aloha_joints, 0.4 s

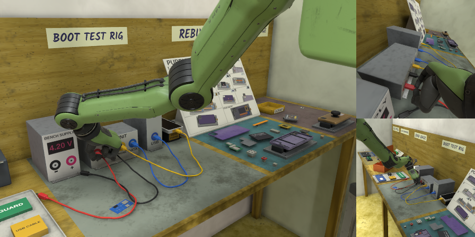R joints 14 35 61 -96 149, 376 -566 38, 21 -30 -93, -92 -39 -8, 0, tips 16 39 106, 19 54 108, 6 45 63, -10 43 56. Torso joints 810. Base. Camera 318 245 426, -19 -93 -32, -98 20 0
[0.253, 0.610, 1.063, -1.670, 2.604, 0.00, 0.016, 0.039, 0.106, 0.019, 0.054, 0.108, 0.006, 0.045, 0.063, -0.010, 0.043, 0.056, 0.810, 0.000, 0.000, 0.000]

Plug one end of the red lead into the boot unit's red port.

[0.249, 0.615, 1.072, -1.664, 2.602, 0.01, 0.019, 0.047, 0.101, 0.020, 0.044, 0.102, 0.006, 0.045, 0.063, -0.010, 0.043, 0.056, 0.810, 0.000, 0.000, 0.000]
